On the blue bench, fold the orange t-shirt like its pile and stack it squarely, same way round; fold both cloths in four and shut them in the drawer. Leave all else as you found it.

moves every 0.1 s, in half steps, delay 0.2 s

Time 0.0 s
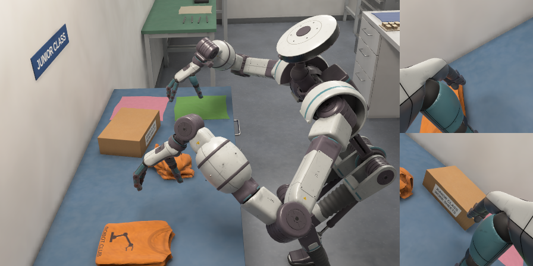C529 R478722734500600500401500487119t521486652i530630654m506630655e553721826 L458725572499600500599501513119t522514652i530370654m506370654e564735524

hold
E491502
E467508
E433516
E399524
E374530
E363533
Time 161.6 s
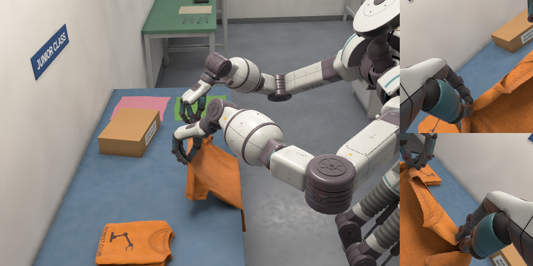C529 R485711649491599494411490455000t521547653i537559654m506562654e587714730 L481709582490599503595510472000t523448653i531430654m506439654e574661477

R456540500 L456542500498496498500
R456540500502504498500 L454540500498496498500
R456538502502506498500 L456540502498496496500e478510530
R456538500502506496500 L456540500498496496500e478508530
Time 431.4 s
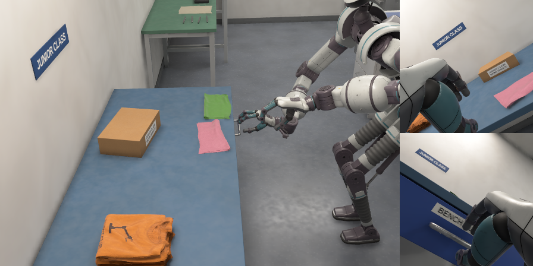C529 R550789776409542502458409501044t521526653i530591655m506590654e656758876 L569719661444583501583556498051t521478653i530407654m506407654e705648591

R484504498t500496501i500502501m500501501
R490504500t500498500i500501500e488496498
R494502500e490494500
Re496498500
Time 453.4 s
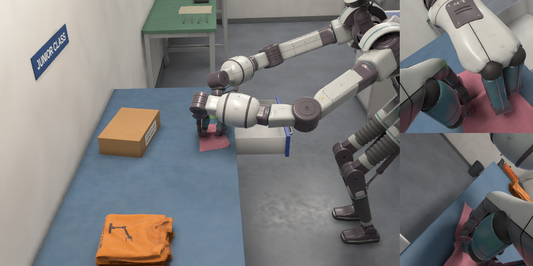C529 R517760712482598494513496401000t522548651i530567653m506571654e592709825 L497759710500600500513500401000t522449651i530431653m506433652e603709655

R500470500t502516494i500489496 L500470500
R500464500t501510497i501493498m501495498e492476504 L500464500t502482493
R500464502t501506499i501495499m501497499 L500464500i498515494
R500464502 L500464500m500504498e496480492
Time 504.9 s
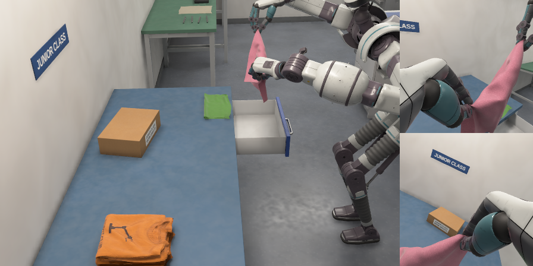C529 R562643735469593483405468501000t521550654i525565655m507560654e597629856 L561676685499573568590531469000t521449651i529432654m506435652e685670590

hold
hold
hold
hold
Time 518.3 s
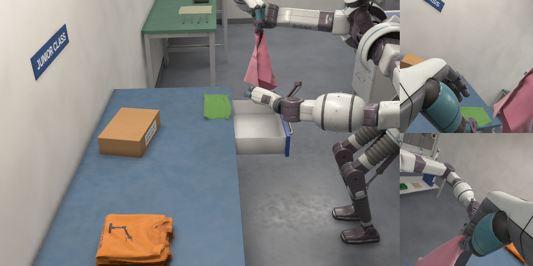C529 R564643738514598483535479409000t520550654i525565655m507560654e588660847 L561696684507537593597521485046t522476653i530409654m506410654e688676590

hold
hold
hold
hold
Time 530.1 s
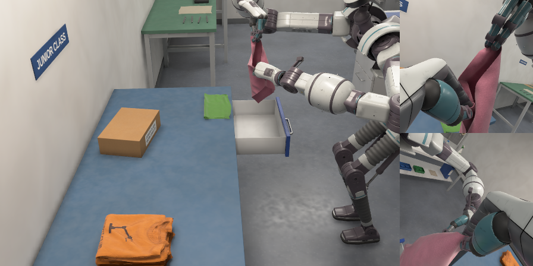C529 R560655738493597478557486419000t520550654i525565655m507560654e588668848 L569689722504554584592530476000t519453654i526438655m505440654e674676593

R496518502496490512500 L494494476478498502500
R496520502494488512500 L494496474478498502500
R494520502492488512500 L490494470478496502500
R494522502492488510500 L488494466478494502500
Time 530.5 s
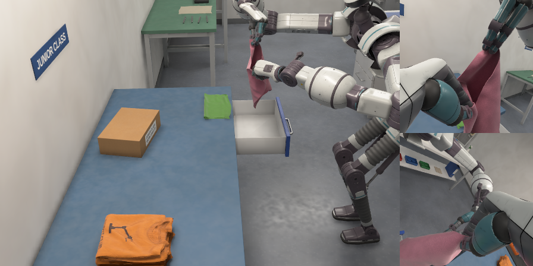C529 R559658738487596476563489423000t520550654i525565655m507560654e588670849 L567689717503565576592529472000t519453654i526438655m505440654e674674593

R496522502492488510500 L486494464476492502500
R496520500494488512500 L486492462476492502500
R494522500494488512500 L484488458478490502500
R494522500492488512500 L484486456480488502500
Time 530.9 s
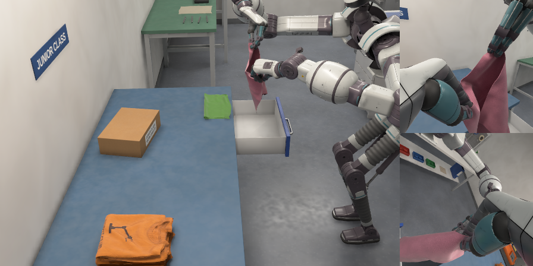C529 R558663738481593469571491430000t520550654i525565655m507560654e589676850 L564688709497578563593525472000t519453654i526438655m505440654e675672592

R494524502492488512500 L484486454478486502500
R496524502494488512500 L482484452478484504500
R496524502494488512500 L482480450480484504500
R494526500494488512500e506520510 L481476446480482504500
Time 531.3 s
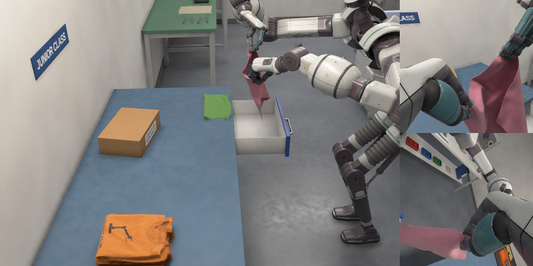C529 R556668738476589462577494437000t520550654i525565655m507560654e590681851 L560686698490586550595524478000t519453654i526438655m505440654e676670592

R494526500492488510500 L481474444480480504500
R494526502492488510500 L481474444482478504500
R494524502494490510500 L484474448484480504500
R494520500494492510500 L488474454486482504500
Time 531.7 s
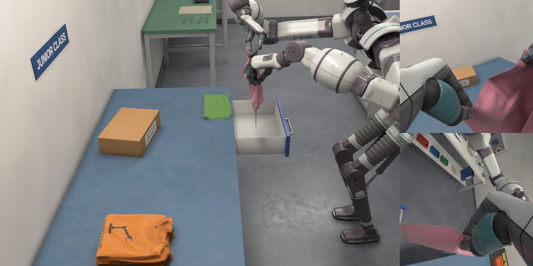C529 R555673737473585455583497444000t520550654i525565655m507560654e591686853 L555680686481591536596524489000t519453654i526437655m505440654e677668592

R496516500496494508500 L492480464490486502500
R496512500498496504500 L494486476494490502500
R498504500 L496492488496494502500
R500502500500498500500
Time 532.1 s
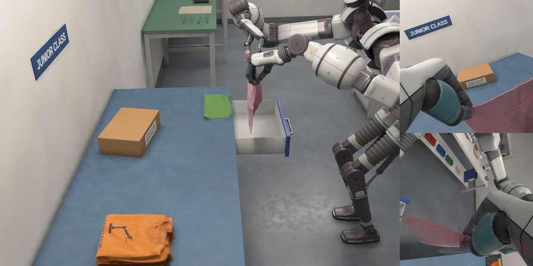C529 R554677737470582451585500448000t520550654i525565655m507560654e592690853 L553676678476593528597526498000t519453654i526438655m505440654e677667592

hold
hold
hold
hold
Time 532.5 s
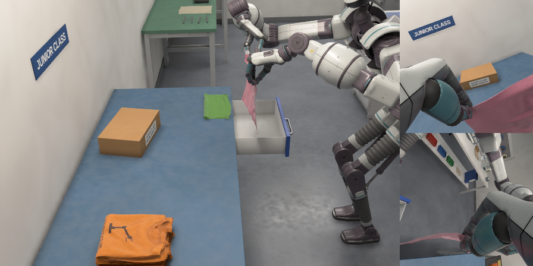C529 R554677737470582451586500449000t520550654i525565655m506560654e592690853 L552676677475593526596526499000t519453654i526438655m505440654e677667592

hold
hold
hold
hold
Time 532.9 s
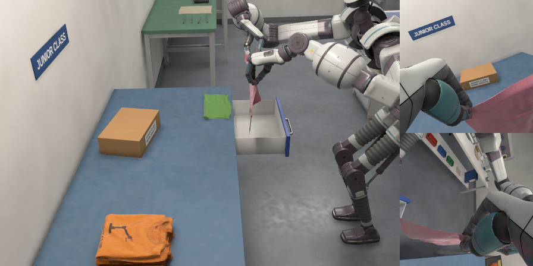C529 R554677737470582451586500449000t520550654i525565655m506560654e592690853 L552676677475593526596526499000t519453654i526438655m505440654e677667592

hold
hold
hold
hold
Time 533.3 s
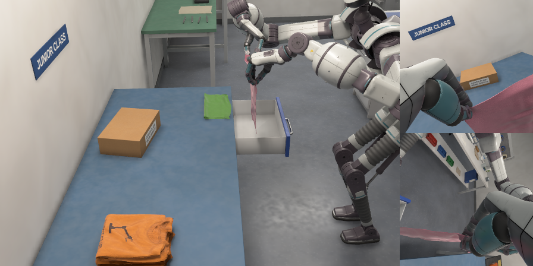C529 R554677737470582451586500449000t520550654i525565655m506560654e592690853 L552676677475593526596526498000t519453654i526438655m505440654e677667592

hold
hold
hold
hold
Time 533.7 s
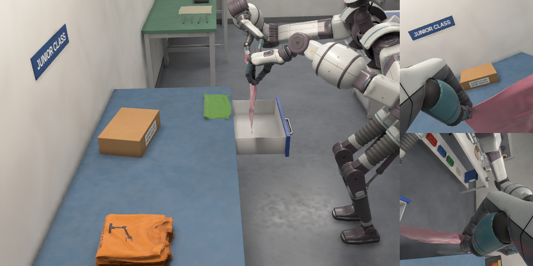C529 R554677737470582451586500449000t520550654i525565655m506560654e592690853 L552676677475593526596526498000t519453654i526438655m505440654e677667592

hold
hold
hold
hold
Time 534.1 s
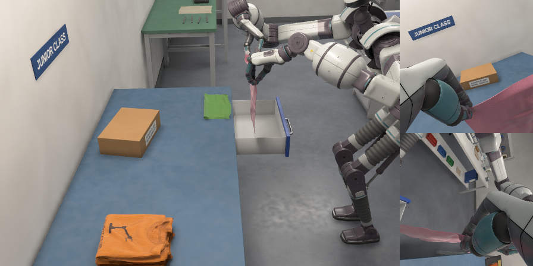C529 R554677737470582451586500449000t520550654i525565655m506560654e592690853 L552676677475593526596526498000t519453654i526438655m505440654e677667592

hold
hold
hold
hold
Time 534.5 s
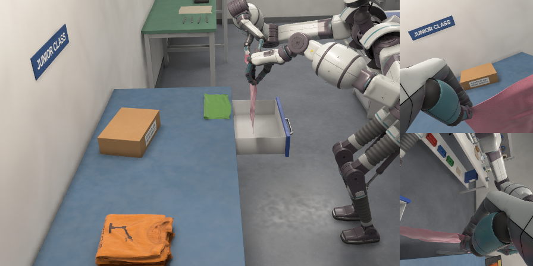C529 R554677737470582451586500449000t520550654i525565655m506560654e592690853 L552676677475593526596526498000t519453654i526438655m505440654e677667592

hold
hold
hold
hold
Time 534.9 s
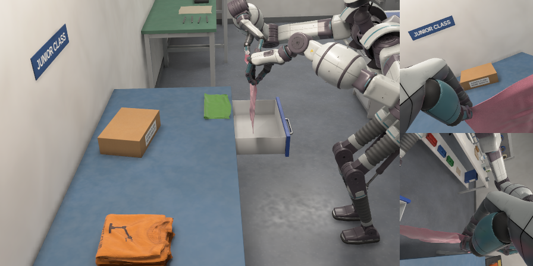C529 R554677737470582451586500449000t520550654i525565655m506560654e592690853 L552676677475593526596526498000t519453654i526438655m505440654e677667592

hold
R500510500 L500508498
R500522498 L500518496500500498500
R498536496 L498528494500500496500
R496544494 L496534494500500496500
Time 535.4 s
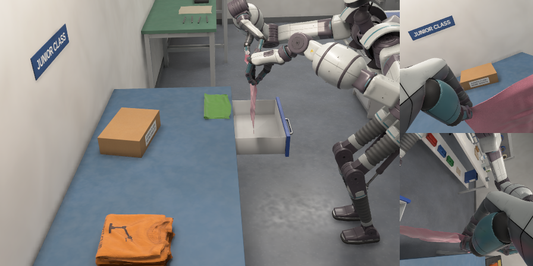C529 R554678737470582451586500449000t520550654i525565655m506560654e593691853 L553677677475593526597526498000t519453654i526438655m505440654e677667592

R494548494e508524506 L494540494500500496500
R492548494e508520506 L492540494500500494500
R488548496 L488538494500500494500
R486548496 L486540494500500494500
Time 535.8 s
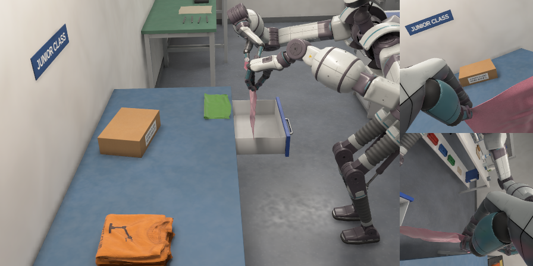C529 R553686736470582451586500449000t520550654i525565655m506560654e594695853 L552683676478594526597523498000t519453654i526437655m505440654e678668592

R482546496 L482542496500500494500e490504500
R478544496 L478538496500500494500
R472538498500500502500 L472534498498500494500
R468534500 L466534498498500492500
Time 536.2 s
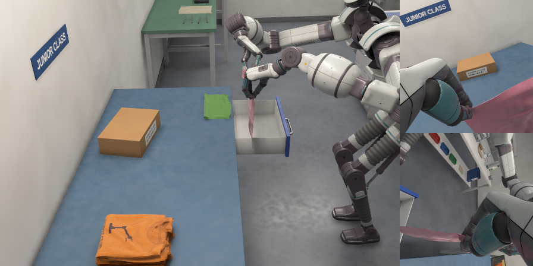C529 R550696735471582451586500449000t520550654i525565655m506560654e595700853 L549692675482595527598519498000t519453654i526437655m505440654e676669592

R462528500 L458530498500500490500
R456524500 L456524500500500490500
R454516500 L452516502500500492500
R454510500e490486484 L452510500500500494500
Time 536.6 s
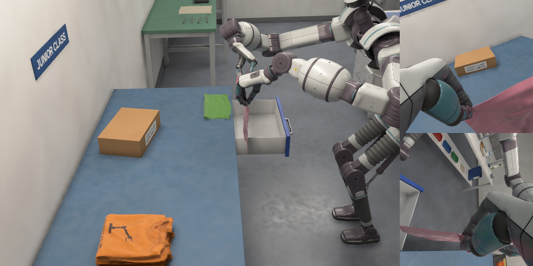C529 R544704735470582451586500449000t520550654i525565655m506560654e595703851 L542699675488596526599513498000t518453654i526437655m505440654e668672594

R452504500e490482482 L450506500500500494500
R452502500e490482480 L450504500498500494500
R450500500 L450502500498500496500
R450502500 L450502498500498496500
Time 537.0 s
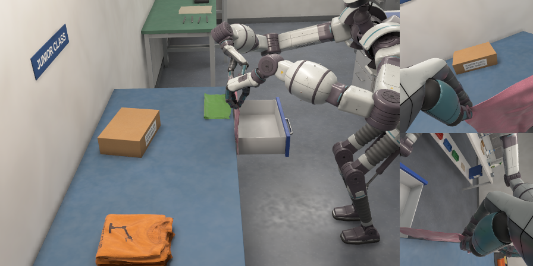C529 R532706735470582450586500449000t520550654i525565655m506560654e593700846 L531702675494596526600506498000t518453654i526437655m505440654e654676599

R450502500 L450500498500498496500
R452500500 L450500500500500496500e456502522
R456500500 L456500500498500496500e458498522
R464498500 L462500500e464502520
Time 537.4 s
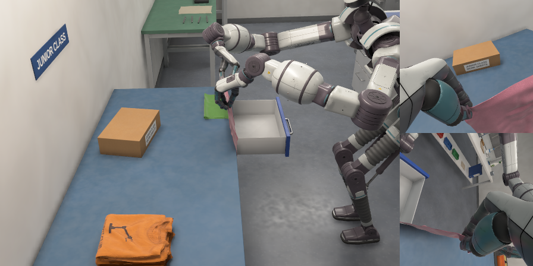C529 R523707735471582450586500449000t520550654i525565655m506560654e591697841 L522702675497596526600503498000t518453654i526437655m505440654e646678603

R472500500 L470500500500500498500e476504514
R480498500 L480502498e482500510
L490500500
L498498500
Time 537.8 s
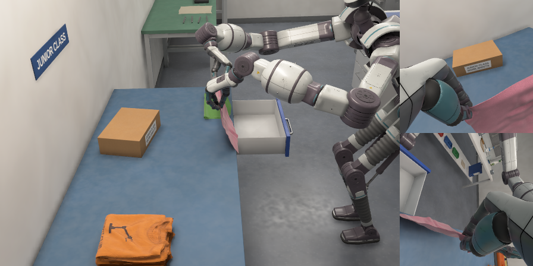C529 R515707736471582450586500449000t520550654i525565655m506560654e589694836 L514702676500597526600500498000t518453654i526437655m505440654e639678608

R500500502
hold
hold
hold
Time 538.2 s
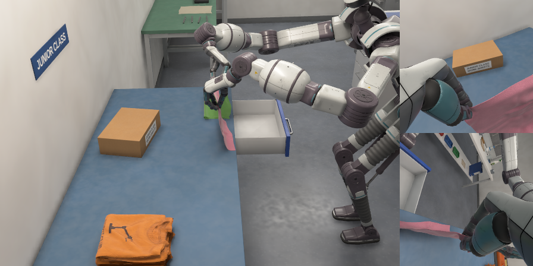C529 R514707735470582451586501449000t520550654i525565655m506560654e588693835 L512702676500597526600500498000t518453654i526437655m505440654e638678608

hold
hold
hold
hold
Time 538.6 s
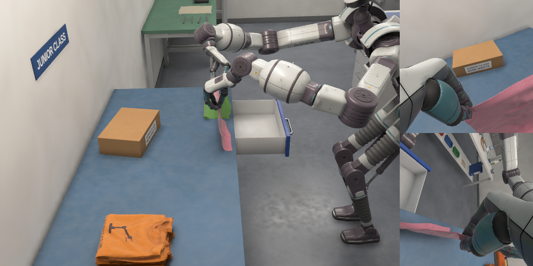C529 R514707735470582451586501449000t520550654i525565655m506560654e588693835 L512702675500597526600500498000t518453654i526437655m505440654e638678608

hold
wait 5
R492504500 L492502500
R484508502 L486506500
R474512502500498502500 L478512502500498500500
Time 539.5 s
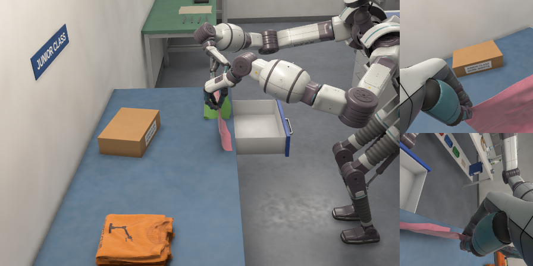C529 R513707736470582451586501449000t520550654i525565655m506560654e588693835 L512702675500597526600500498000t518453654i526437655m505440654e637678608

R468516504500498504500 L472516502
R464518502 L470516504
R464518504500500504500 L470516504498498500500
R466518504500498504500 L472518504
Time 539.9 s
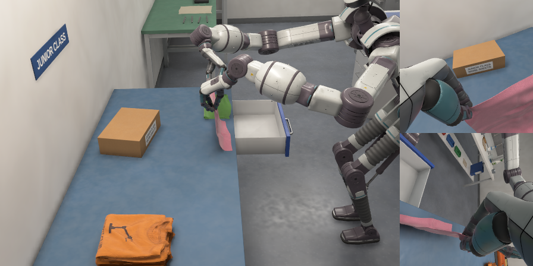C529 R508710736469581450586502450000t520550654i525565655m506560654e588692832 L507705676500596526600500499000t518453654i526437655m505440654e635679610

R468522506500498506500 L474520504500498500500
R468524506 L476522502
R470526506502498504500 L476524504500496502500
R472526504502498506500 L478526504
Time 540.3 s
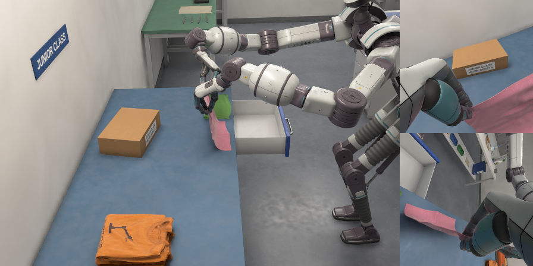C529 R501714737468580449587504451000t520550654i525565655m506560654e586690826 L502708677500597526600500500000t518453654i526437655m505440654e630681614

R474528506500498506500 L480526504500496500500
R476530506500498506500e498492486 L482528504
R478534506500496506500 L486530506500496500500
R482536506500496508500 L490534504
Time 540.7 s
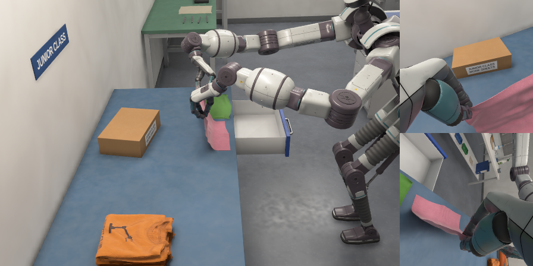C529 R494721738466579449588507453000t520550654i525565655m506560654e586688821 L496715678500597526600500503000t518453654i526437655m505440654e626684617

R488538504500498508500 L494536502498496502500e498506502
R492538504502498508500 L496538502498496502500
R498538504502498510500 L500534502500496506500
R508536502500498516500 L512536500500498514500
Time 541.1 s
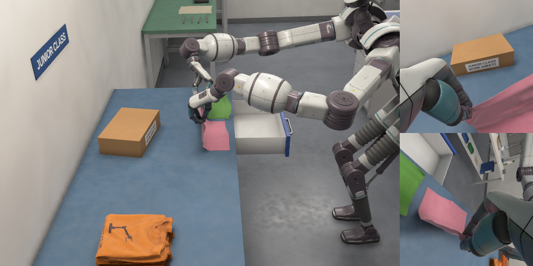C529 R491728739464577448589511455000t520550654i525565655m506560654e586689819 L495721679498597525600500505000t518453654i526437655m505440654e626685618

R520534504498500520500 L522530500498500522500
R530528504498500520500 L532528502498500526500
R534526504498500520500e523550570 L538524502498500526500
R532526504498498520500 L538528502498500526500
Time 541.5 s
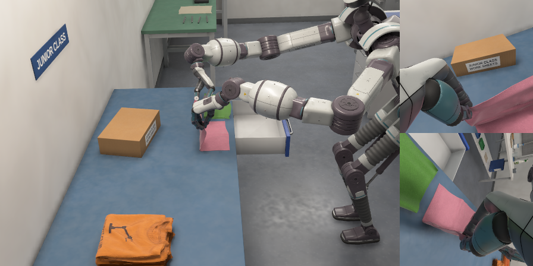C529 R493735740456573448587521455000t520550654i525565655m506560654e588697826 L497728679488596525599511506000t518453654i526437655m505440654e631689615

R532528504498498518500 L536530502500500524500
R530530504496500518500 L534532502500500524500
R528528504496500518500 L532530502498500526500
R526526504498500518500 L530528504498500524500
